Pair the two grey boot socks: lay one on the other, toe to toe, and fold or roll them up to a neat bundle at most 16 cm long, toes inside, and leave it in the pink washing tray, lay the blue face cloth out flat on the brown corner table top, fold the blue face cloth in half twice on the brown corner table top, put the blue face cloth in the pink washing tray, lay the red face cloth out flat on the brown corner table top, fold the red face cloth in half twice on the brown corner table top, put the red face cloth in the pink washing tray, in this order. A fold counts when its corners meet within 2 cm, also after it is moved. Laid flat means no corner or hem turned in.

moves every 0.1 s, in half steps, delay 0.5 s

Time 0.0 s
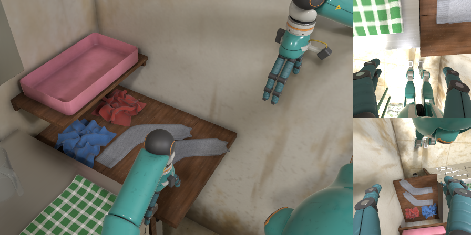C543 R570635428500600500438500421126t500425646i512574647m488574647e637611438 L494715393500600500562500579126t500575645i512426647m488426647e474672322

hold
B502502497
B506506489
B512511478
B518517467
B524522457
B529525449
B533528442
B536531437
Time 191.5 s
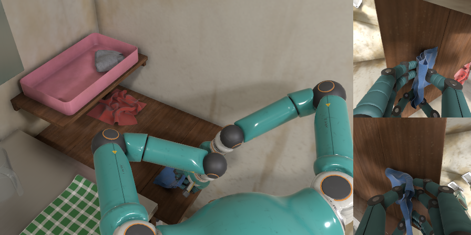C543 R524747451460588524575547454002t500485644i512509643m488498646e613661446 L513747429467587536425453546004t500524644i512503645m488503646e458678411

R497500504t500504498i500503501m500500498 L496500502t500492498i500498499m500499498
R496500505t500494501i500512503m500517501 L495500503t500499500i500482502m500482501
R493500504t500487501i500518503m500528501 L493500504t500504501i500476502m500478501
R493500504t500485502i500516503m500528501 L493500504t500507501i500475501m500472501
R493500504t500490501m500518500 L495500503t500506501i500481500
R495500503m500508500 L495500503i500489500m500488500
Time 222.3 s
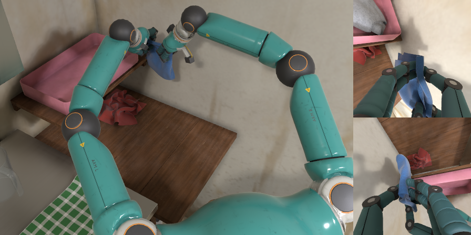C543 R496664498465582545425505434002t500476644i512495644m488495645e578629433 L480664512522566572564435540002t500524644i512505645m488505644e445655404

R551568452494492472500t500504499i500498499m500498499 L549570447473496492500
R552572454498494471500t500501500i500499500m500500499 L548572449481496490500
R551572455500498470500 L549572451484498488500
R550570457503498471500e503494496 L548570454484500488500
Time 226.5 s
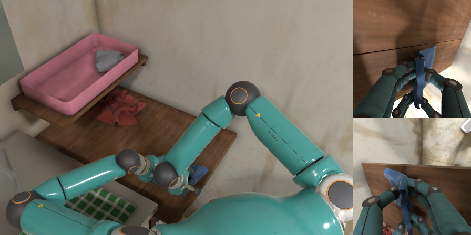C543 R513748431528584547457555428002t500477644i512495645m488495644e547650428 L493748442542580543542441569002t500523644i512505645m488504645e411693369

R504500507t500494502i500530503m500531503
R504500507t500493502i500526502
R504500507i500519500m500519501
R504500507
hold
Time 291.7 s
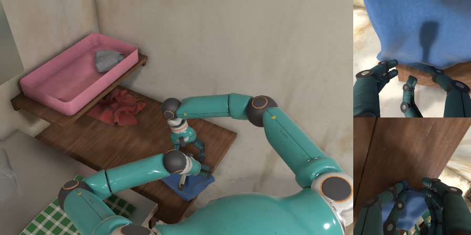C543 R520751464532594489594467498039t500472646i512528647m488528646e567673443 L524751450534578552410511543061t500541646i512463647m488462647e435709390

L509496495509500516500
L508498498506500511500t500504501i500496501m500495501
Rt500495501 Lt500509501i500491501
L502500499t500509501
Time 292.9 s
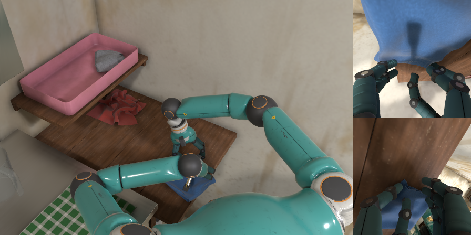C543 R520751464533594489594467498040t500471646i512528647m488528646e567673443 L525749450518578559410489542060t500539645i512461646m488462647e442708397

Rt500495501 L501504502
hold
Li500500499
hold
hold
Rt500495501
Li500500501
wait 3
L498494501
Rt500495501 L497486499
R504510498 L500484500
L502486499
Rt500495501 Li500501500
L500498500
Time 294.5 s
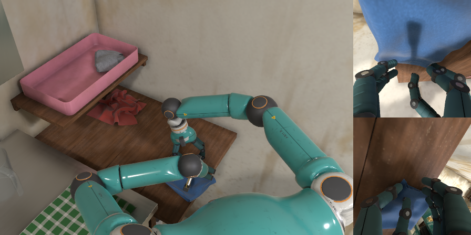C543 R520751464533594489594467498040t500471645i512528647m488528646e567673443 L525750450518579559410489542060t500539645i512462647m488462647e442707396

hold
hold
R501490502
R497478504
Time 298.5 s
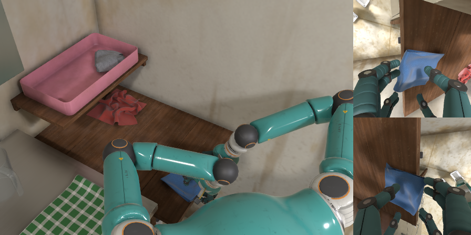C543 R536746444460590517578543454050t500466645i512532647m488533646e629667440 L521746423469588536423455545050t500534645i512467647m488467646e465688412

R500512496t500504500i500496499m500497500 L503512501t500496500i500503500m500503500
R501526493t500502500i500499500m500498500 L504524503500502500500t500498500i500502500m500502500
R501536493t500504500i500497500m500497500 L501534502t500495499i500504499m500504499
R501538497t500499500i500501500m500499500 L501536502t500500501i500501500m500501500
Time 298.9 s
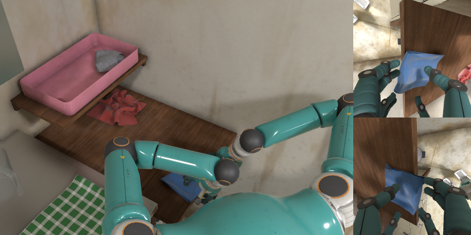C543 R537747444458589519576545453050t500466645i512532647m488533646e630668440 L521747423468588535424454546050t500534645i512467647m488467646e465688412

R499534498t500499500 L500524500t500501500
R500526500t500499500i500501500m500501500 Lt500502501m500499501
R500514500 L500500500i500499500
R500508500
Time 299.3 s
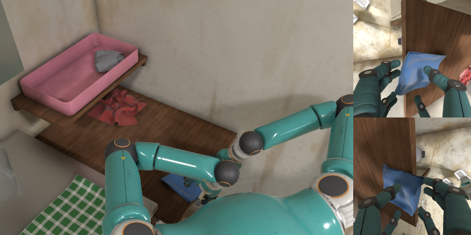C543 R537749443459589519576545454046t500468645i512530646m488531646e630670440 L521749423469588535424454546046t500532645i512469647m488469646e465689412

L500502500
hold
L500502500
L500502500
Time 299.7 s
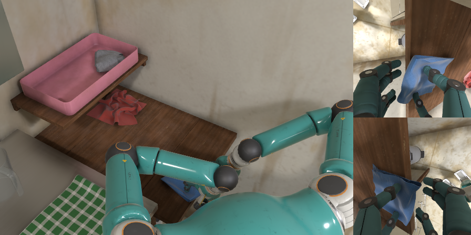C543 R537757442459589519576545454046t500468645i512531646m488530646e629675441 L521754423469588535424454546045t500532645i512470647m488470646e466692411

hold
hold
hold
R500502500
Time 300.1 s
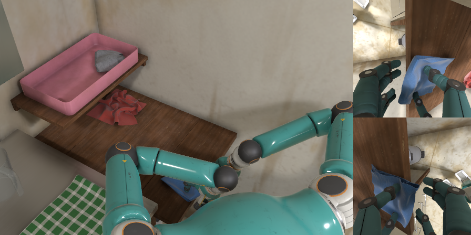C543 R537757442458589519576546454047t500468645i512531646m488531646e629676441 L521755423469588535424454546046t500532646i512469646m488469647e466692411

Rt500501501 L501502502
hold
L500504500
R500504500
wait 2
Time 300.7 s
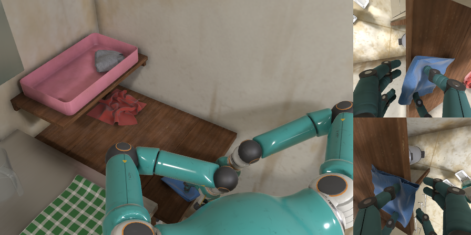C543 R537757442458589519576546454047t500467645i512531646m488531646e629676441 L521755423469588535424454546046t500532646i512469646m488469647e466693411

Rt500501500
hold
R500502500 L498502501
hold
L500502500
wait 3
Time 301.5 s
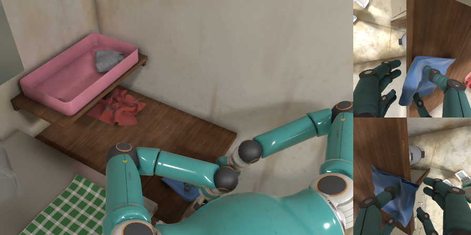C543 R537757442458589519576546454046t500468646i512531646m488531646e629676441 L521756423469588535424454546046t500532646i512469646m488469647e466693411

R500504500 L500502500
hold
Rt500501499 L500502500
L499504503
R500502500
Rt500501500 L500500500
hold
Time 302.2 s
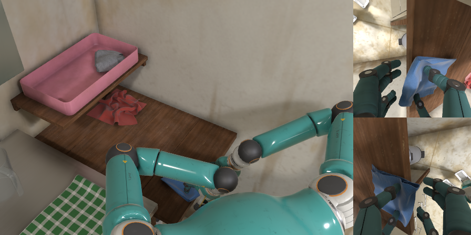C543 R537757442458589519576546454046t500468646i512531646m488531646e629676441 L521756423469588535424454546046t500532646i512469646m488469647e466693411

hold
hold
L500502500t500499499
hold
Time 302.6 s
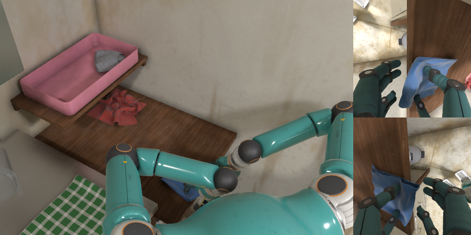C543 R537757442458589519576545454046t500468645i512531646m488531646e629676441 L521756423469588536424454546046t500533646i512469646m488469647e466694411

R500504500 L500502500
Lt500499500
Rt500501501 L500502500
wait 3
R502504499t500505500i500496500m500496500 L505502497t500496500i500504500m500505500
R505504497t500506500m500495500 L511502492t500495500i500505500
R509504495t500502499i500495500 L517502489m500506500
R511504494t500501499i500496500m500495500 L520502487t500501500i500505500m500506500
R509504495i500496500m500496500 L518504488t500501500i500505500m500506500
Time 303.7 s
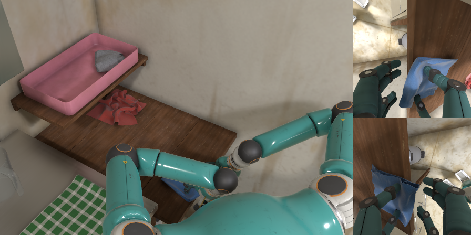C543 R537757442458589519576546454046t500468646i512531646m488531646e629676441 L521757423469588536424454546046t500533645i512469646m488469647e466694411

R507504496t500501500i500496500m500496500 L513504491i500505500m500506500
Rt500501500i500496500m500496500 L506502494t500499500i500505500m500506500
Rt500501500i500496500m500496500 Lt500499500i500505500m500506500
Rt500501500i500496500m500496500 Li500505500m500506500
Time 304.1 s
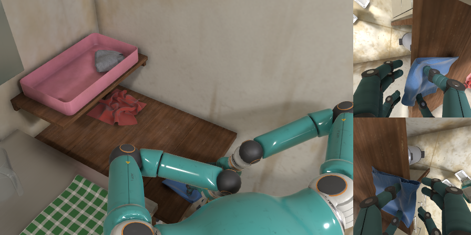C543 R538757442458589519576546454042t500468646i512527646m488527646e630676440 L524757422468588536424454546041t500532646i512473646m488474647e468694411

Rt500501500i500496500m500496500 Li500505500m500506500
Ri500496500m500496500 Li500505500m500506500
R502502499499500498500t500501500i500496500m500496500 Lt500499500i500505500m500506500
R500498500494500489500i500496500m500496500 Li500505500m500506500
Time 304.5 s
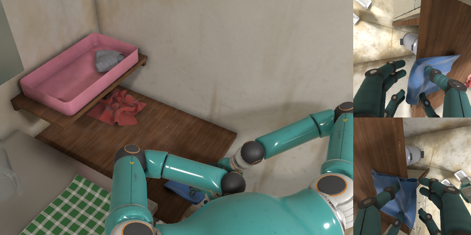C543 R539757441458589519576546454039t500466646i512522646m488522646e631676440 L526757420469588536424454546037t500535646i512479646m488481647e471695412

R500496500489500479500t500501500i500496500m500496500 Li500505500m500506500
R498494501482498471500i500496500m500496500 Li500505500m500506499
R496492502480498467500t500501500i500496500m500496500 Li500505500m500506499
R496492502479500466500i500496500m500496500 Li500505500m500506500
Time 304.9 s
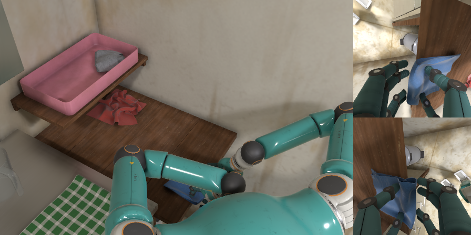C543 R539757441458589519576546454035t500466646i512518646m488518646e631676440 L526757420469588536424454546032t500535646i512484646m488488647e471695412

R496492502479500466500i500496500m500496500 Li500505500m500505500
R496492502479500466500i500496500m500495500 Li500505500
R495492503478500464500i500496500m500495500 Li500505500
R494494501478500464500i500495500m500495500 Li500505500
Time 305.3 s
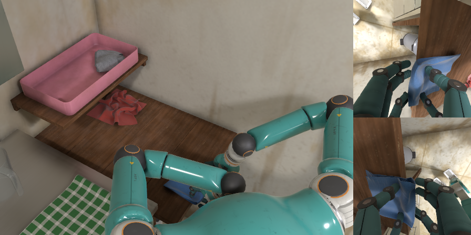C543 R539756441473596510582529451031t500465646i512513646m488513646e624672443 L526757420469588536424454546026t500535646i512490647m488494647e471695412

R494494501480500467500i500495500m500495500 Lt500493499i500503498m500504498
R497498499485500476500i500495500m500495500 Lt500487497i500507496m500508496
R500502500492498486500i500495500m500495500 Lt500482495i500509494m500511494
R502504499496498493500t500503499i500499499m500498499 Lt500484496i500508496
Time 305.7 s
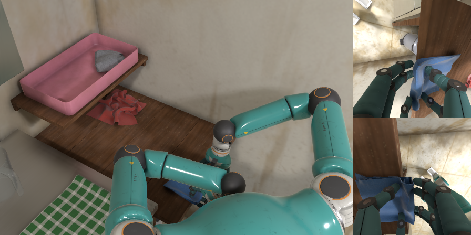C543 R538753442497600496586501448027t500465646i512509646m488509646e611668446 L526757420469588536424454546021t500535646i512495647m488499647e471695412

Rt500509498i500495497m500495497
Rt500515497i500491495m500491495 Lm500504498
Rt500515497i500490496m500491496 Lt500488498
Rt500511498i500492497m500492497 Li500504499
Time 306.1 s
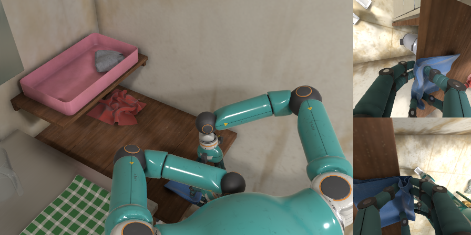C543 R537751442516597484583478449021t500466645i512504647m488503647e598668448 L526757420468588536424454546011t500531645i512501644m488504645e471695412

Rt500509498i500493498m500493498 Lt500488497
Ri500492497m500493497 Lt500488497
Rt500510497 Li500504498
Ri500496498m500497498 Li500504498
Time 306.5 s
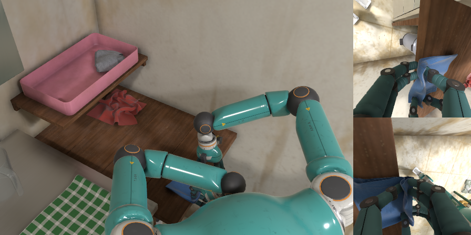C543 R537752442517597483583476450004t500476643i512497643m488497643e596668448 L526756420468588536424454546004t500528644i512505642m488508642e471695412

Ri500505500m500505500 Lt500487497
hold
Ri500505500m500505500
R500500500i500505500m500505500 Li500504498
Ri500505500m500505500
Ri500505500m500505500
Ri500506500m500506500
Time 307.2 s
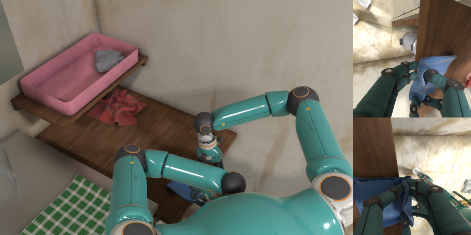C543 R537752442518597483583476450001t500479644i512497645m488497644e596668448 L526756420468588536424454546003t500527644i512506643m488508642e471695412

Ri500507501m500507501
Ri500507501m500508501
Ri500508502m500508502
Ri500508501m500508501
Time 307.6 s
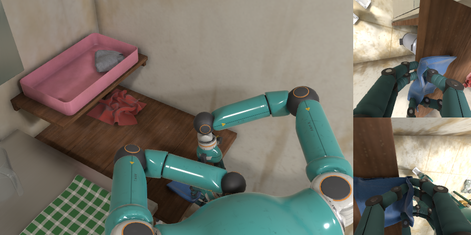C543 R537752442518597483583476450002t500485642i512505645m488504645e596668448 L526756420468588536424453546003t500527644i512506643m488508642e471695412

Ri500508501m500508501
Ri500507501m500508501
Ri500508501m500508501
Ri500508501m500508501
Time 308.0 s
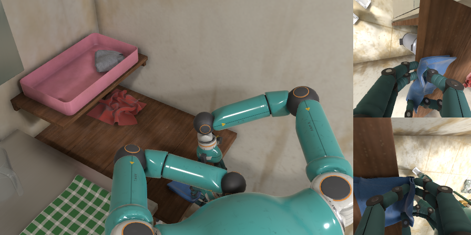C543 R537752442518597483583476450007t500487641i512512646m488511645e596668448 L526756420468588536424453546003t500527644i512506643m488508642e471695412

Ri500507500m500508500
Rt500484504i500506499m500506499
Rt500484505i500507500m500508500
Rt500485504i500508500m500508500
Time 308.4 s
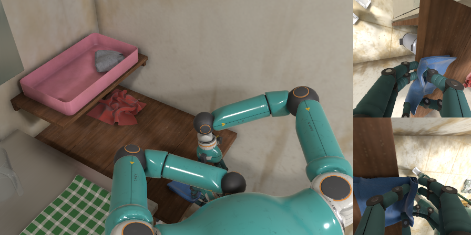C543 R537752442518597483583476450017t500487641i512522647m488522647e596668448 L526756420468588536424453546003t500527644i512506643m488508642e471695412

Rt500491502i500508500m500509500
Rt500493501i500508500m500508500
Ri500507499m500507499
hold
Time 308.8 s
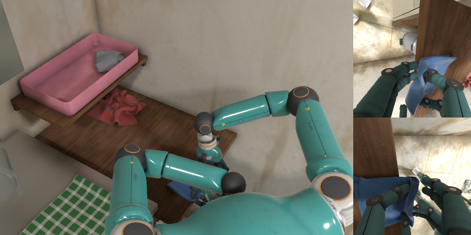C543 R537752442518597483583476450027t500485642i512529647m488529647e596668448 L526756420468588536424453546003t500527644i512506643m488508642e471695412

hold
Ri500502500m500501500
hold
hold
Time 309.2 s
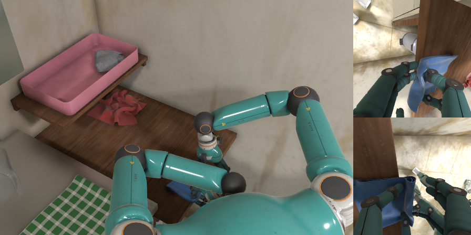C543 R538751442518597483583476450048t500473645i512537647m488538647e596668448 L526756420468588536424453546002t500527644i512506643m488508642e471695412

R500504500504500507500
R502508499509500518500
R506510499516500525500e550490496
R506512499518500529500
R506512499519502531500
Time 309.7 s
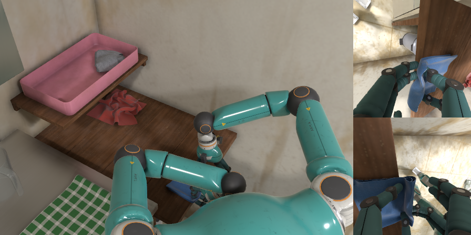C543 R537751442518597483583476450054t500472645i512542647m488543646e596668448 L526756420468588536424453546002t500527644i512506643m488508642e471695412

R506514499520502533500
R505514497521500534500
R504512498520500533500
R503512501518500533500
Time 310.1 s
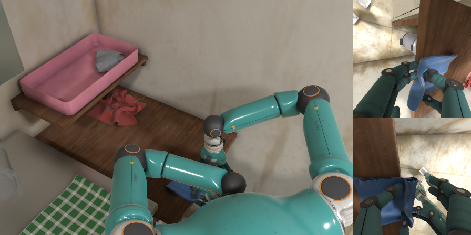C543 R538752442503600492586493449055t500471645i512543647m488543647e603667447 L526756420468588536424453546002t500527644i512506643m488508642e471695412

R501512502518500533500
R500512500518500529500
R500510500516500525500
R501508502511500521500
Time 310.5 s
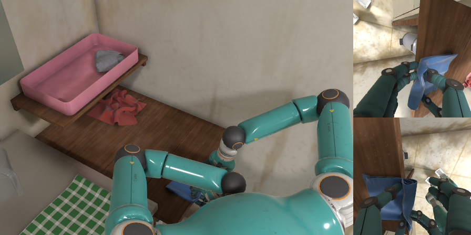C543 R538755441476597509583525450057t500469645i512543647m488543647e620669444 L526756420468588536424453546002t500527644i512506643m488508642e471695412

R500504500509500516500
R498502501505500509500
hold
hold
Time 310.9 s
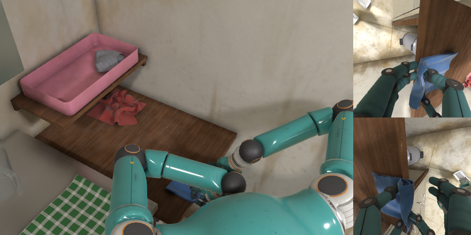C543 R538757442455587521575549455058t500468645i512543647m488543647e632677439 L526756420468588536424454546002t500527644i512506643m488508642e471695412

hold
R502504499
R504506498
R504504498
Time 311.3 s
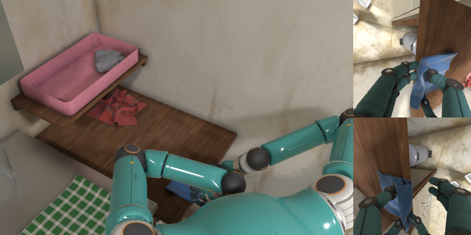C543 R538757442449582525571557458058t500468646i512543647m488543647e635680437 L526756420468588536424453546002t500527644i512506643m488508642e471695412

hold
R503502501
hold
hold
hold
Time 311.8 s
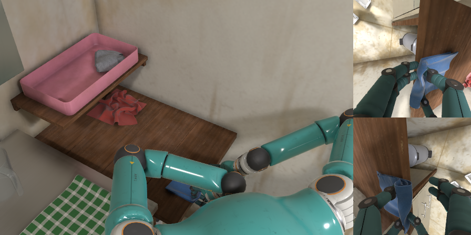C543 R538758441449582525571557458059t500467646i512543647m488543647e636680437 L526756420468588536424453546002t500527644i512506643m488508642e471695412

Ri500490500m500491500
Ri500494502m500495502
Ri500494502m500495502
Ri500494501m500495501
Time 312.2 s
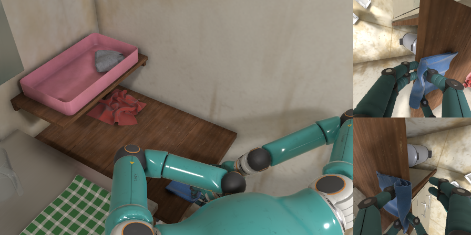C543 R539758441449582524571557458059t500467646i512543647m488543647e636680437 L526756420468588536424453546002t500527644i512506643m488508642e471695412

Ri500492500m500493500
Ri500491500m500492500
Ri500492500m500493500
Ri500492500m500493500
Ri500492500m500493500
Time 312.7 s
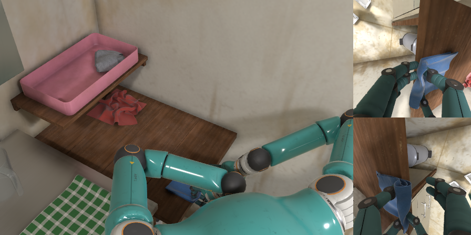C543 R539758441449582525571557458053t500466646i512536649m488537648e636680437 L526756420468588536424453546002t500527644i512506643m488508642e471695412

Ri500492499m500493500
Ri500492499m500493500
Ri500492499m500492500
Ri500492499m500492499
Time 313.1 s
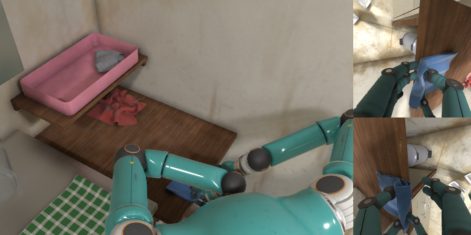C543 R539758441449582525571557458045t500466646i512527648m488529648e636680437 L526756420468588536424453546002t500527644i512506643m488508642e471695412

Ri500489497m500489497
Ri500489496m500489496
Ri500490496m500490496
Ri500492496m500490496
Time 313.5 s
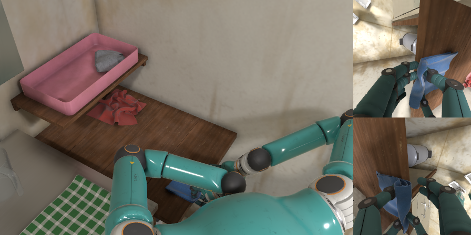C543 R539758441449582525571557458035t500466646i512517648m488520648e636680437 L526756420468588536424453546002t500527644i512506643m488508642e471695412

Ri500494496m500490495
hold
Ri500497497m500495497
hold
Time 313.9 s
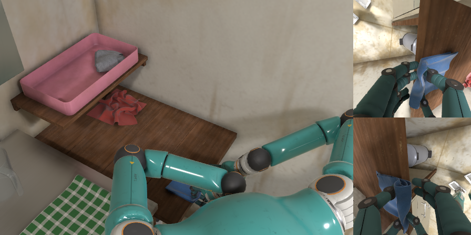C543 R539758441449582525571557458025t500466646i512506645m488509645e636680437 L526756420468588536424453546002t500527644i512506643m488508642e471695412

hold
R502498499494500489500
R502494499489500479500e464462522
R502492499484500475500
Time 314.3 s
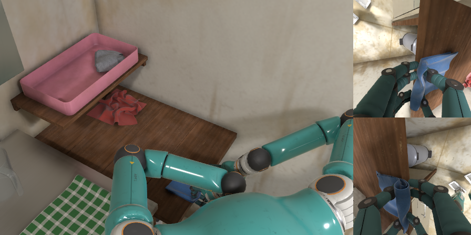C543 R539758441449582525571557458016t500466646i512499640m488499640e636680437 L526756420468588536424453546002t500527644i512506643m488508642e471695412

R502492499483500473500
R502492499484500475500
R500494500487500480500
R499498498493500488500
hold
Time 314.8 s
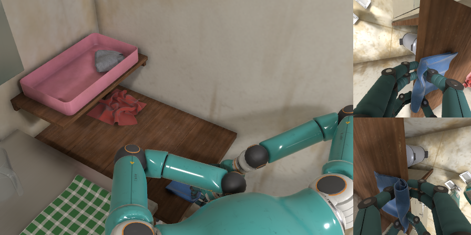C543 R539757441455587521575549456015t500466646i512498639m488498640e632676439 L526756420468588536424453546002t500527644i512506643m488508642e471695412

hold
hold
Rt500505500i500509508m500508507
hold
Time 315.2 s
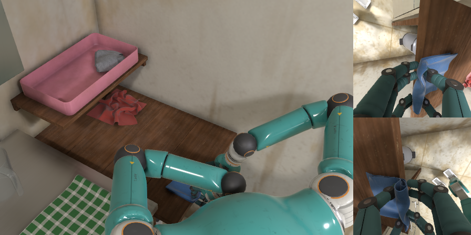C543 R539755441472595511582529451015t500466646i512498639m488498640e623669443 L526756420468588536424453546002t500527644i512506643m488508642e471695412

Rt500506500i500506506m500506506
Rt500506500i500499502m500499502
Rt500506499i500495500m500496500
Rt500506500i500495500m500495500
Rt500505499i500497499m500497499
